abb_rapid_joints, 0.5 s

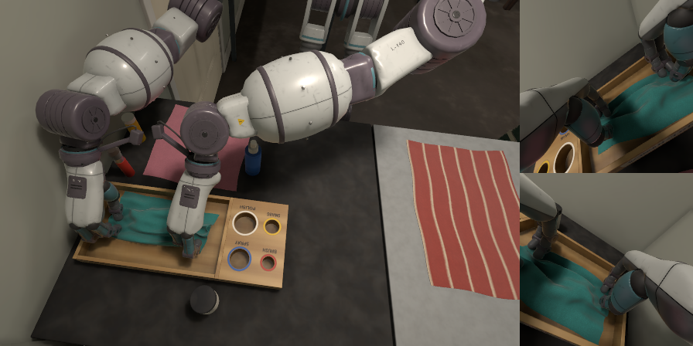R joints 47 26 -3 69 31 -65 -11, 837 -451 29, 0 0 -100, 100 6 0, 6, tips 22 45 153, 30 71 154, 6 71 154. L joints 78 -8 -84 52 26 -66 73, 810 -271 28, 1 0 -100, -100 -2 -1, 23, tips 22 -41 151, 30 -79 153, 6 -90 153. Torso joints 524. Base. Camera 970 -109 625, -49 -7 -87, -21 98 4
T_ROB_R: MoveAbsJ [46.9,25.8,-3.1,69.5,30.7,-64.5,-10.7], vmax, fine, tool0;
T_ROB_R: g_MoveTo 5.8;
T_ROB_R: Set_thumb [21.8,45.1,152.9];
T_ROB_R: Set_index [29.8,71.3,154.5];
T_ROB_R: Set_middle [5.9,71.4,154.4];
T_ROB_L: MoveAbsJ [78.4,-8.1,-84.4,51.7,26.2,-65.7,72.8], vmax, fine, tool0;
T_ROB_L: g_MoveTo 23.1;
T_ROB_L: Set_thumb [22.5,-41.1,150.6];
T_ROB_L: Set_index [29.7,-79.0,152.7];
T_ROB_L: Set_middle [5.7,-90.2,152.9];
Set_torso [524.0];
Set_base [0.0,0.0,0.0];

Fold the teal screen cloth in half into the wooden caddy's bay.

T_ROB_R: MoveAbsJ [47.1,25.9,-3.0,70.0,30.8,-65.2,-10.4], vmax, fine, tool0;
T_ROB_R: g_MoveTo 20.3;
T_ROB_R: Set_thumb [20.4,37.1,153.1];
T_ROB_R: Set_index [29.8,80.3,154.5];
T_ROB_R: Set_middle [5.9,81.6,154.4];
T_ROB_L: MoveAbsJ [78.7,-7.9,-84.1,52.2,26.5,-66.3,72.6], vmax, fine, tool0;
T_ROB_L: g_MoveTo 21.4;
T_ROB_L: Set_thumb [21.6,-41.8,151.4];
T_ROB_L: Set_index [29.7,-75.6,153.3];
T_ROB_L: Set_middle [5.8,-85.6,153.8];
